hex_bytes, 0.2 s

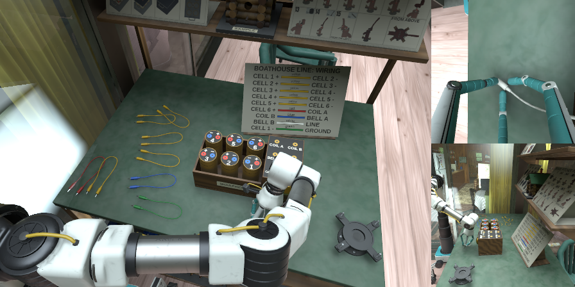R 107 977 390, -23 94 -24, 66 34 67, 22, tips 0 -17 200, 15 9 199, -15 8 199. Base. Camera 992, -3 78 62, 100 3 0

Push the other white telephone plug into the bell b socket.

80D7F3716800800800DFD800800800800800800800800800800800800
